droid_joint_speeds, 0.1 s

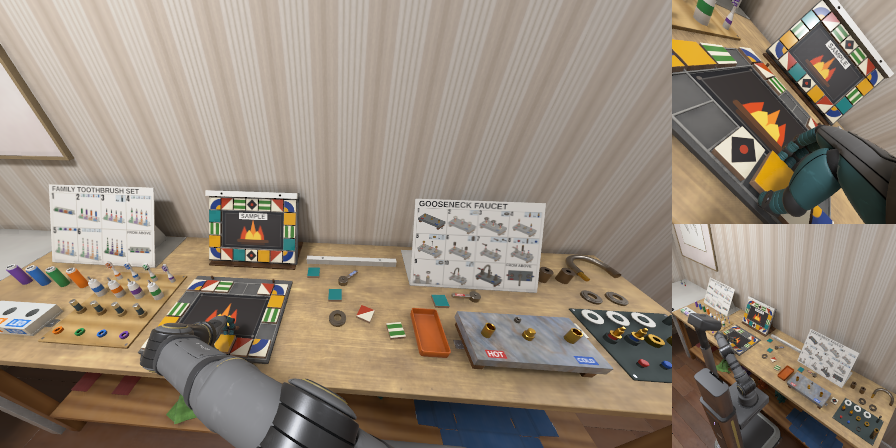R joints -84 43 -20 73 -27 56 85, 324 481 34, 2 -1 -100, 100 -1 2, 39, tips 13 13 105, 18 64 105, 3 65 105. Torso joints 363. Base. Camera 28 166 615, 83 5 -55, 7 -100 0

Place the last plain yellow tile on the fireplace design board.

[-0.01, 0.02, 0.00, 0.03, -0.01, -0.04, 0.04, 0.70, 0.000, 0.000, 0.000, 0.000, 0.000, 0.000, 0.000, 0.000, 0.000, 0.000, 0.000, 0.000, 0.00]
